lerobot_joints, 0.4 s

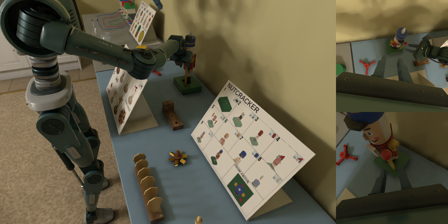R joints 63 13 -74 64 -120 49 4, 625 24 950, 42 43 -80, 72 -70 0, 30. L joints 101 51 -85 104 -97 75 34, 548 191 1210, 50 -19 -84, -36 -93 0, 28. Torso joints 502. Base. Camera 182 -949 1474, 27 74 -62, 94 -34 0
{"right_j1.pos": 63.2, "right_j2.pos": 12.5, "right_j3.pos": -74.4, "right_j4.pos": 63.8, "right_j5.pos": -119.7, "right_j6.pos": 49.4, "right_j7.pos": 3.6, "right_grip.pos": 27, "left_j1.pos": 101.1, "left_j2.pos": 50.9, "left_j3.pos": -84.5, "left_j4.pos": 103.6, "left_j5.pos": -97.4, "left_j6.pos": 74.6, "left_j7.pos": 33.8, "left_grip.pos": 26, "t1.pos": 502.4, "forward.pos": 0.0, "left.pos": 0.0, "turn_left.pos": 0.0}

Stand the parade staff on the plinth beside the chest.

{"right_j1.pos": 66.8, "right_j2.pos": 21.9, "right_j3.pos": -72.2, "right_j4.pos": 80.8, "right_j5.pos": -118.7, "right_j6.pos": 58.1, "right_j7.pos": 10.2, "right_grip.pos": 27, "left_j1.pos": 101.1, "left_j2.pos": 50.9, "left_j3.pos": -84.6, "left_j4.pos": 103.6, "left_j5.pos": -97.4, "left_j6.pos": 74.6, "left_j7.pos": 33.8, "left_grip.pos": 26, "t1.pos": 502.4, "forward.pos": -0.1, "left.pos": 0.1, "turn_left.pos": 0.0}
